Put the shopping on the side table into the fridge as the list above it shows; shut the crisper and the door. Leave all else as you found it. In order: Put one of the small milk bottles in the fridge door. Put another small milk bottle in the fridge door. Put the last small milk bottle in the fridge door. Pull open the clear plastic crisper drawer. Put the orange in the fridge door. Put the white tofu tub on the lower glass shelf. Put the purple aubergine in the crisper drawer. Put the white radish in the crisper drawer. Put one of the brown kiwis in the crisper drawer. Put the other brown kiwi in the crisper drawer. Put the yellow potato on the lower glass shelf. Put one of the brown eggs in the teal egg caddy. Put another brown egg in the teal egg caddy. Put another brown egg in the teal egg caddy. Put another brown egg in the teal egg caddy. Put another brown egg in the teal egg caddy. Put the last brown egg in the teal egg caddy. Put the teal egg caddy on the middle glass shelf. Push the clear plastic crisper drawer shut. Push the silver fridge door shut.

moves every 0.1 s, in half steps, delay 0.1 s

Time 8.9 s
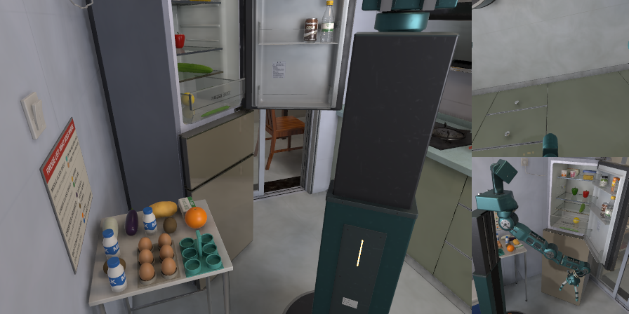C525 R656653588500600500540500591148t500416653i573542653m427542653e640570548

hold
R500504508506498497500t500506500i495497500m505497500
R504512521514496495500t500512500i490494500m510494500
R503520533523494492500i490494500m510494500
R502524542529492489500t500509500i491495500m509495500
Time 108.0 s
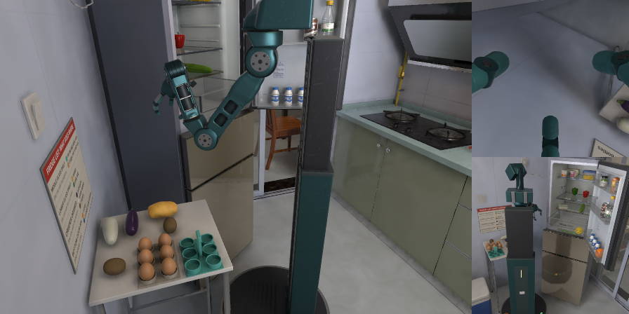C525 R427591554474591531507534406086t500449652i545526653m456526652e470603516

R459572434483492494500
R461572432482496495500
R462574431483498497500
R467574430483500497500
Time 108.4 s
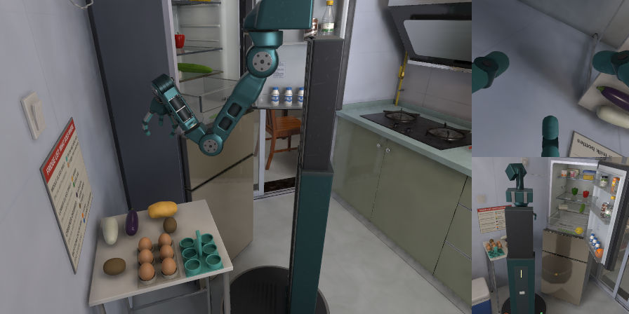C525 R417609537478596517513521403086t500449652i545526653m456526652e475607509

R471574428483502497500
R472574427483506500500
R475574424484508501500
R478572424486510502500
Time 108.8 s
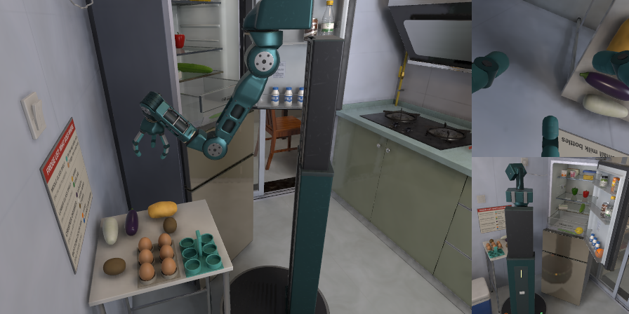C525 R411623523479598508510510401086t500449652i545526653m456526652e478608505

R481572424484512504500
R484572422484514504500
R487572422484516507500
R488572420486516508500
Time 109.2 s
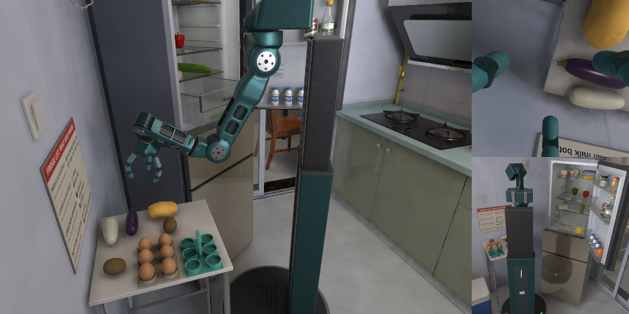C525 R407639505478598499500499400086t500449652i545526653m456526652e480609501

R491570421486518508500
R495564425486520508500
R496558432486518508500
R499548443488516508500
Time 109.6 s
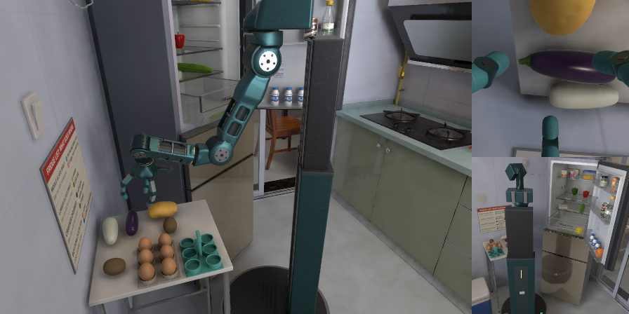C525 R406654488471596493487489401086t500449652i545526653m456526652e481609496

R500536459491512505500
R499518479496508504500
R500504494
hold
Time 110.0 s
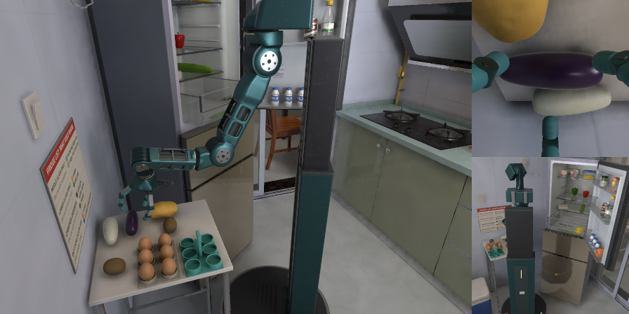C525 R405661481467594491479484404086t500449652i545526653m456526652e482609493

R501500501
R500504500
R493522498
R485538495
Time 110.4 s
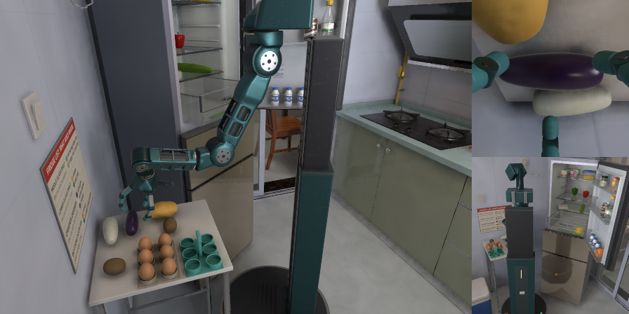C525 R405663481467594491480484403086t500449652i545526653m456526652e482609493

R483542497
R486538497t500503500i498499500m502499500
R492530497t500505500i496498500m504497500
R493520498t500505500
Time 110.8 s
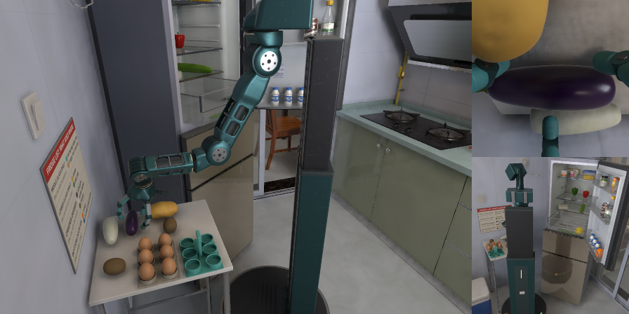C525 R402670480467594491480484403084t500450652i544526653m456525652e479607492

R496512498t500505500i496498500m504498500
Rt500505500i496497500m504498500
Rt500505500i496497500m504498500
Rt500505500i496497500m504498500
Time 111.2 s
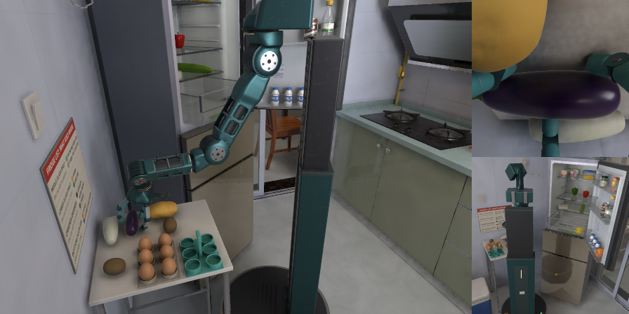C525 R401672480467594491480484403073t500456652i540523653m461522652e478606492

Rt500505500i496497500m504498500
Rt500505500i495497500m504498500
Rt500505500i495497500m504498500
Rt500505500i495497500m504498500
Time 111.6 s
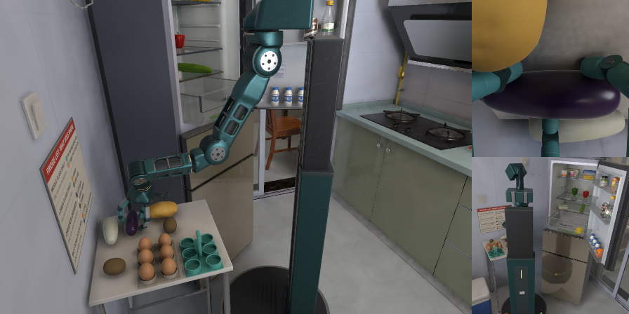C525 R401672480467594491480484403062t500462652i535520653m465520652e478606492

Rt500505500i499500500m500500501
Rt500505500m499500500
Rt500502500i496498499m504498499
Rt500505498i488493497m512493497
Rt500510496i483490494m519489494
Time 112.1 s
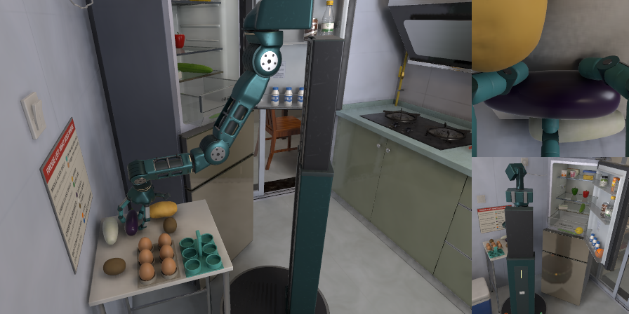C525 R401672480467594491480484403058t500468653i533519653m465520653e478606492

Rt500512496i483490494m520489494
Rm519489493
Rt500507498i485492495m520489493
Ri485493495m519489493
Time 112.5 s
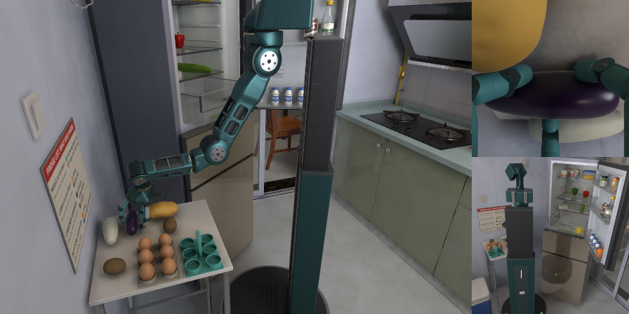C525 R401672480467594491480484403050t500472651i529517652m467519652e478606492

Ri485493495
R501496501499500499500i485493495
R500486508497496497500i485494495
R497472520497492494500i485494495m519490493
R498458530499486490500i485494495m519490493
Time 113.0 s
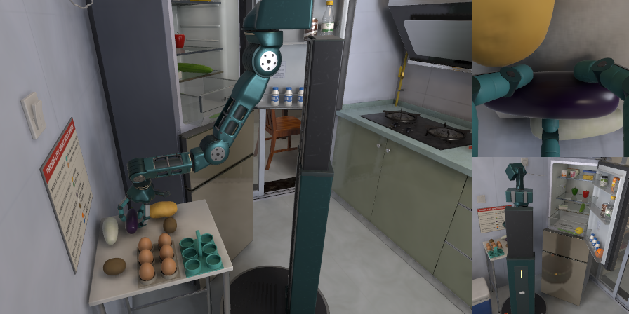C525 R401671481469594489481483403050t500472651i529517652m467519652e478606492

R500446538497480489500i484495495m519490493
R504434545499472487500i484495495m519490493
R510426554500468486500i484495495m519490494
R514424558503466489500i484496495m519490493
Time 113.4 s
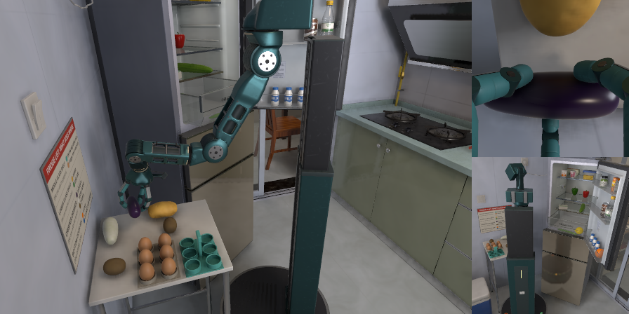C525 R402658490480597484497483402050t500472651i529517652m467519652e477607497

R518426560505464490500i484496495m519490493
R522426561506462492500i484496495m519490493
R524426563510462493500i484497495m519490493
R529424566514464495500t500505498i483497495m519490493
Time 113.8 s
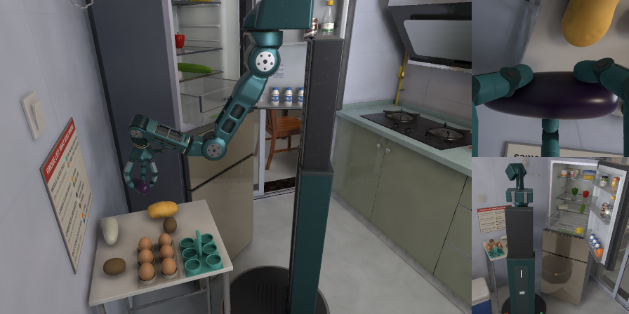C525 R407640505492598484525487404050t500472651i529517652m467519652e476607503

R531422567517466498500i483497495m519490493
R533422570521472499500i483497495m519490493
R533424570524476499500i483497495m519490493
R536426570525482501500i483498495m519490493
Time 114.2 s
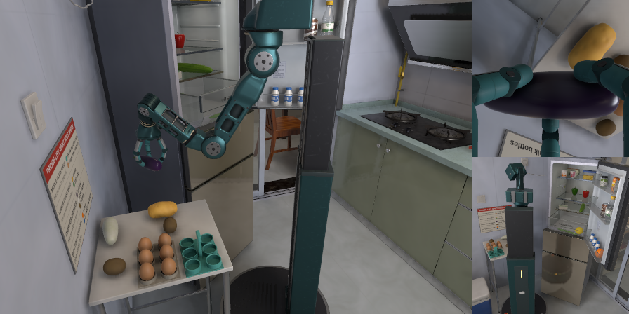C525 R413625518495600496544498410050t500472651i529517652m467519652e476607506

R538426569527488502500i483498495m519490493
R539426568528494504500i483498495m519490493
R542426568527500505500i483498495m519491493
R545426565525510506500t499504498i483498495m519491493
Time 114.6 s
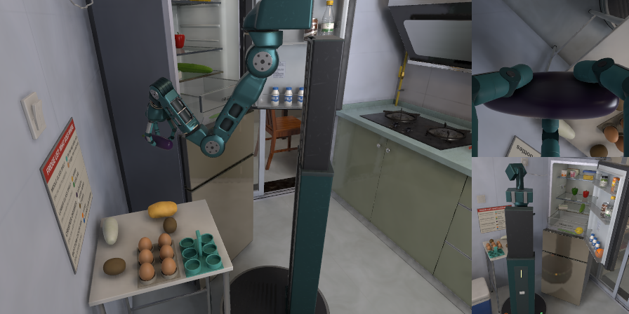C525 R422609534492599515550517415050t500472651i529517652m467519652e476607509

R548428565525516509500t499504499i483498495m519491493
R549430561522522512500t499504499i483499495m519491493
R551432557518528513500t499504499i483499495m519491493
R549440552514532515500i483499495m519491493
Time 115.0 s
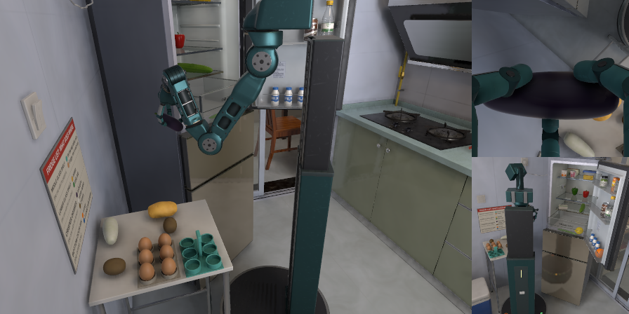C525 R432593548487594533537535414050t500472651i529517652m467519652e474606511

R545448548511534517500i483499495m519491493
R540452545508536517500i483499495m519491493
R536456541507534516500i484499495m519491493
R533458541505534517500i484499495m519491493
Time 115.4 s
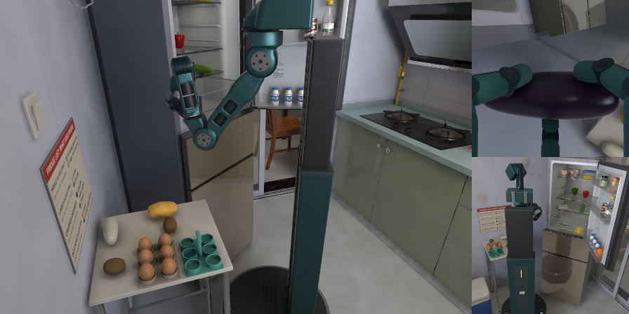C525 R443581560485589544506545411050t500472651i529517652m467519652e468601516

R531460542504534518500i484499495m519491493
R527460543504532518500t499504499i484499496m519491493
R526460547504532521500t499504499i484499496m519491493
R524458552505530523500t499504499i484499496m519491493
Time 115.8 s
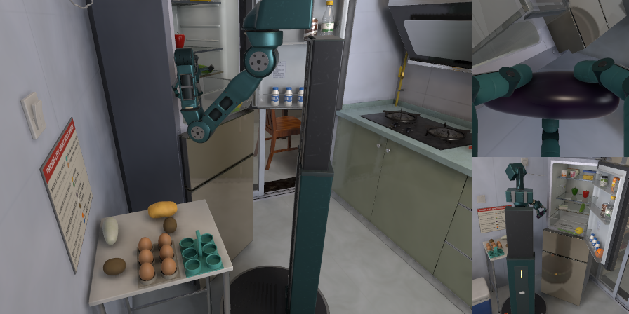C525 R448573568484586549481546413050t500472651i529517652m467519652e464597521

R524454557506530524500i484499495m520491493
R526452566506530524500t499504498i484499495m520491493
R529454574506530521500t499504498i484499495m519491493
R533462587502528514500t499504499i484499496m519491494
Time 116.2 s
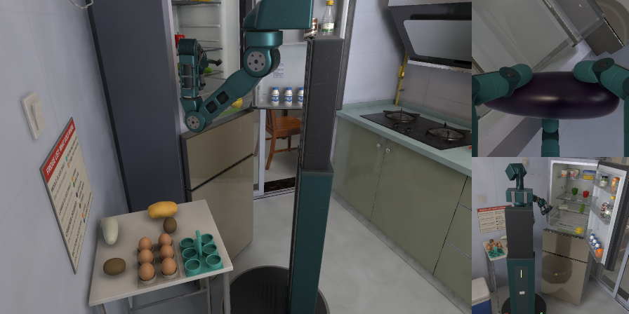C525 R453563582481581556454543423050t500472651i529517651m467519652e461591532

R537470597500524506500t499504499i484499496m519491493
R535484601496518498500t499504499i484499496m520491493
R532498604492512494500t499504499i484499496m520491493
R532510604485508492500t499504499i484499496m520491493
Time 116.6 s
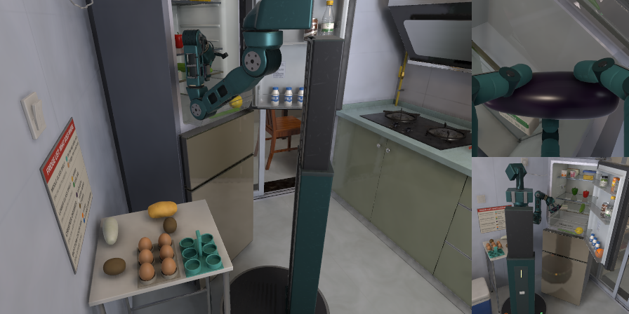C525 R461558603488581557440540431050t500472651i529517652m467519652e464584549

R530518604480504491500t499504499i484499496m520491493
R528528603476500492500t499504499i484499496m520491493
R525538600473496495500t499504499i484499496m520491493
R526546597470496495500t499504499i484499496m520491493
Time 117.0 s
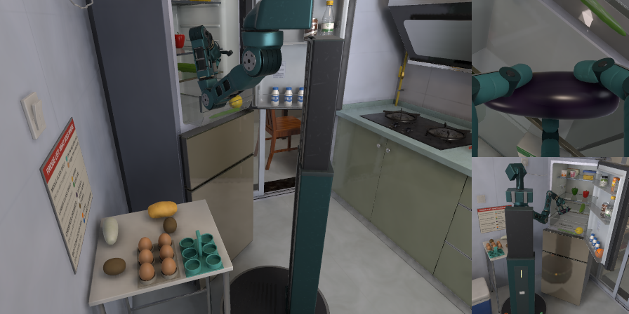C525 R468563626495590543441532426050t500472651i529517652m467519652e474578565

R523554594469494496500t499504499i484499496m520491493
R519564590470494501500t499504499i484499496m520491493
R517570583473494503500i484499496m520491493
R515578574476496509500t499504498i484499496m520491493
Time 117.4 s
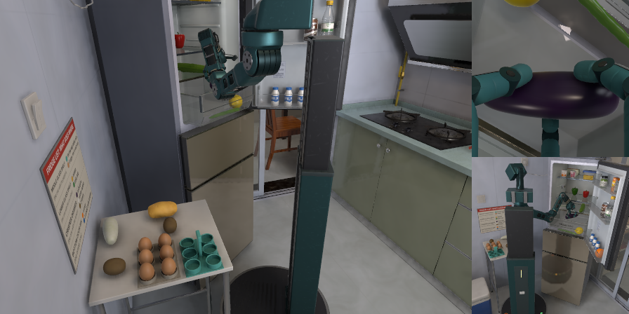C525 R473576645496598521444515419050t500472651i529517652m467519652e485571577

R514584567480500514500t499504498i484499496m520491493
R511588555484504515500i484499496m520491493
R509584541488504517500t499504499i484499496m520492493
R503574527492504515500t499504499i484499496m520492493
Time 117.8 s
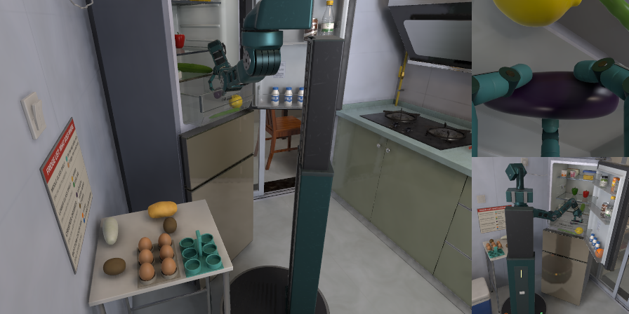C525 R476594658487599505442496419050t500472651i529517652m467519652e493564583

R501560516497504511500t499504499i484499496m520492493
R497546508500504506500t499504499i484499496m520491493
R497536503t499504499i484499496m520491493
R497526500t499504499i484499496m520491493
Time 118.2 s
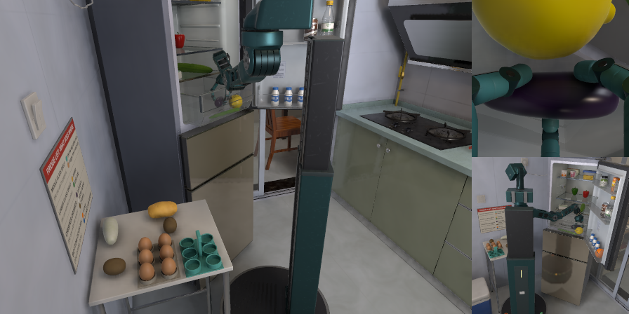C525 R477606662480598503440490421050t500472651i529517652m467519652e496563585

R497518500500500500500t499504499i484499496m520492493
R499508499t499504499i484499496m520492493
Rt499504499i484499496m520492493
Rt499504499i484499496m521492493
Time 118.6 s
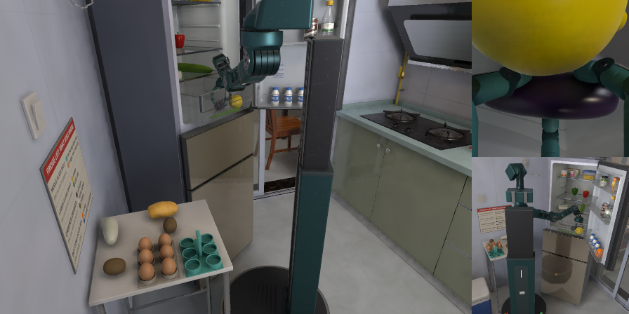C525 R477610662480598503440490421050t500472651i529517652m467519652e496565584

Rt499504499i484499496m521492493
Ri484499496m520492493
Ri484499496m520492493
R500500500t500502499i492499498m511496497
Rt500500499i499500500m501500500
R500500500t500499500i501500500m499500500
Rt500498500i501501500m499500500
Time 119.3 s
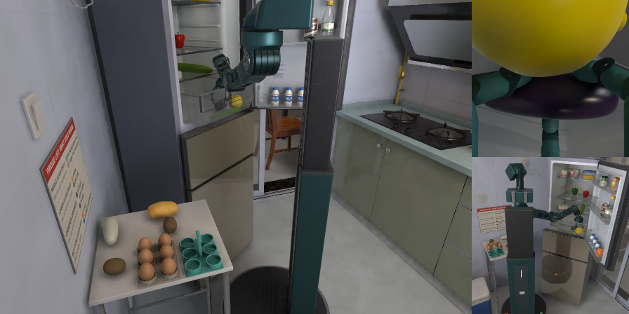C525 R477610662480598503440490421052t500471651i530517652m466520652e496565584

Rt500497501i502501500m499500500
Rt500496501i502501500m499501500
R500490500t500486501i508505500m493504500
R501468499t500481500i513508500m487507499
